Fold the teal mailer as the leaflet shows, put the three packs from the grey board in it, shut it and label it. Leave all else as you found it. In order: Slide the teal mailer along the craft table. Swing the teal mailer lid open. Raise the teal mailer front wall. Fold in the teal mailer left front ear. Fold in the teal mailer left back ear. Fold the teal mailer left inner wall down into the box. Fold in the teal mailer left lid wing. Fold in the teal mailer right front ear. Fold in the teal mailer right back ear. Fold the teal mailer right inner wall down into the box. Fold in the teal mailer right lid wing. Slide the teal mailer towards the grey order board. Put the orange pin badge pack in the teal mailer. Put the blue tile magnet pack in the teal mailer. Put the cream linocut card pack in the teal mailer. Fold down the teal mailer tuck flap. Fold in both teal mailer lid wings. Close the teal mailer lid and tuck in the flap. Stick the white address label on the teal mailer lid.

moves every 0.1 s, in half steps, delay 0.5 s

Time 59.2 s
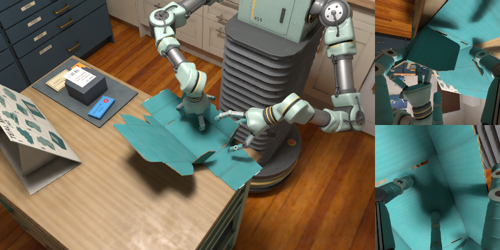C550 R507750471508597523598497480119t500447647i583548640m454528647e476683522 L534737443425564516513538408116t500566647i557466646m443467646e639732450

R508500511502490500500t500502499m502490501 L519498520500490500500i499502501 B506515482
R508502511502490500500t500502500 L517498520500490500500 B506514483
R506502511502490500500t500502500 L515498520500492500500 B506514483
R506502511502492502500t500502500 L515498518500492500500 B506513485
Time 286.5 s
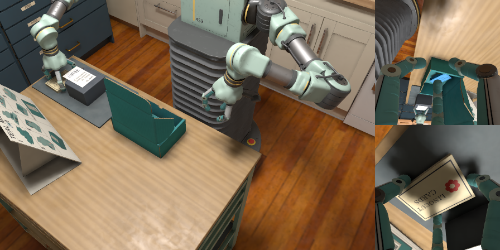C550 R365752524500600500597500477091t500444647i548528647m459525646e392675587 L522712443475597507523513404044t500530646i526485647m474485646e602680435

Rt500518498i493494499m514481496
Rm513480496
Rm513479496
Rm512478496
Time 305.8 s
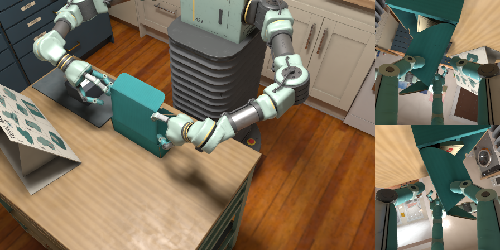C550 R430713462576555465565438543050t500467647i529516646m472517647e398683553 L476713430442555560481563424050t500533647i529484646m471484647e571669429

R529514538461500525500 L525514539461500527500
R527516535461500525500i498501500 L523516537461500527500
R525520533461500525500 L523520533463500527500
R524522531461500525500 L523522533463500527500m501499499
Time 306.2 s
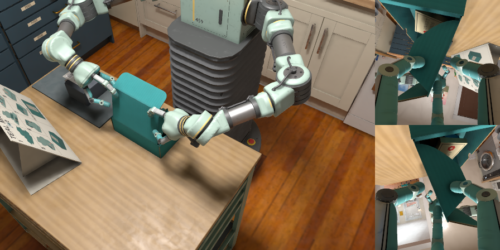C550 R435714463572557460569446548050t500467647i529516646m472517647e396685559 L475714435439557555478554419051t500533647i529484646m471484647e577668430

R522524531461500525500 L520524532463500527500m501498499
R522526529461500525500 L520526532461500527500
R520528528461500525500 L518528530461500527500i499499501m502498500
R520530526461500525500 L518530528461500527500m502499500
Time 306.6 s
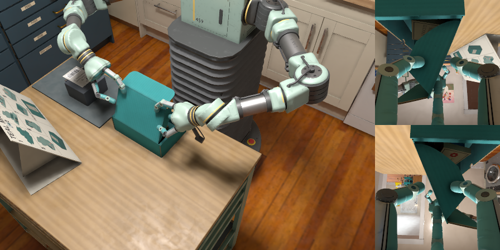C550 R439717469564557448575467557050t500467647i529517647m471516647e394688571 L479717440431558543471533410051t500533647i529483646m470484647e589669431

R518532526461500527500i499500500 L517532524461500527500
R513530522467500525500i499499500 L517528520467500525500i498500500m503499500
R498512516485500510500m502500500 L515512506485500512500
R483492508505500495500m502500499 L515490490505500495500
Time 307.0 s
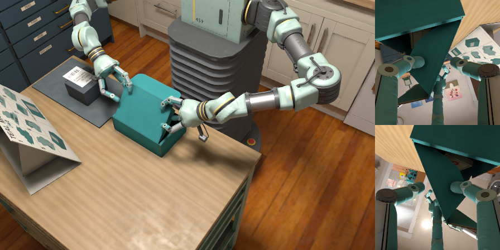C550 R442721473556554437578491561051t500467647i529517647m471516647e394691580 L482721445422554531468509406052t500533647i529483646m470484646e597672433

R467476507522500483500 L516476472524500483500
R454468506531500478500 L523468461531500478500m504500500
R445466510535500475500 L528466452535500477500i498501499
R443466512533500477500 L532466451534500479500i500501500
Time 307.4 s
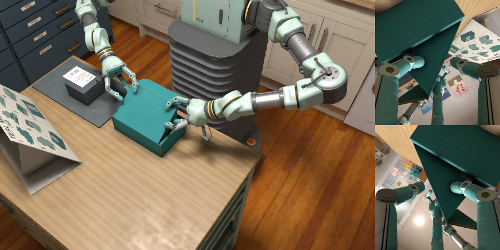C550 R444726476548548427578514561051t500467647i529517647m470517647e395695587 L484726447415548521469486406052t500533647i529483647m470483647e601673434

R459474510524500483500i500500499m499500501 L525472464524500485500
R477482507i501500500 Li501500500m501500500
Ri501500500 Lm498501500
hold
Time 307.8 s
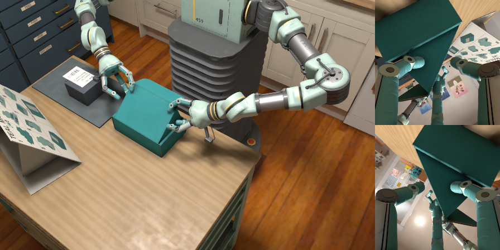C550 R439723477552551432579502562049t500467647i528517647m472517646e394691586 L487724443419552526468498405050t500533647i528483647m472483647e603674435

hold
Lm499500500
hold
L500498502
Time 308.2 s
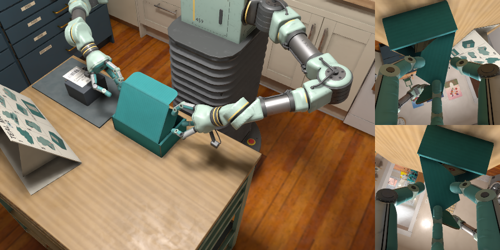C550 R433720479557555439578486561050t500467647i528517647m471517647e394689585 L491720437423555533469513406049t500533647i528484647m474483647e603673435

R498500502 L498498502
L497498505
hold
hold
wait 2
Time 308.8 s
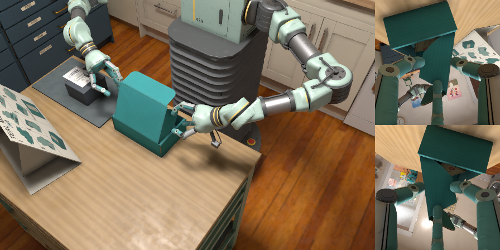C550 R432720479557555439578486561050t500467647i529517647m471517647e394689585 L491720437423555533469513406050t500533647i528483647m472484647e603673435

R493482507 L513472492500502500500t500501500i501500500m499499500
R486468514 L522446485496504499500
R478454519 L520420487481512495500
R479454521 L508412497464522489500
R484464514 L491412509449530485500
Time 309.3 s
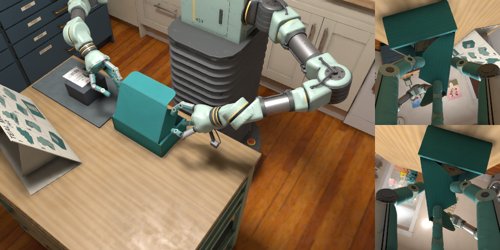C550 R432720479557555439578486561050t500467647i529517647m471517647e394689585 L490720438423555533469513406050t500533647i528483647m472484647e603673435

L478416515443534484500
L474420518443536482500
L472422518443538482500
R502496502 L469432522447542479500
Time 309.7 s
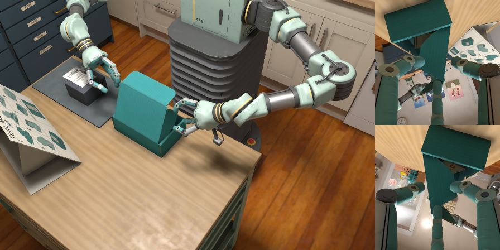C550 R429715481557555439578486561050t500467647i529517647m471517647e393687588 L493711436426559533464507407052t500534647i529483647m471483647e604668435

L461444527448544477500
L452466535454548474500
L443482540458550473500
L439494545460552473500e371430518
